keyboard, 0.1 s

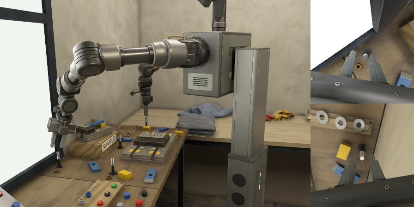R -66 444 1801, 0 100 1, -13 -1 99, 30. L -441 435 1208, -34 93 13, 84 24 48, 30. Base. Camera 542, 0 21 98, 100 1 0

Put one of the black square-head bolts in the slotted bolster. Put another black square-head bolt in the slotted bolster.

R> f8 e1 L> f10
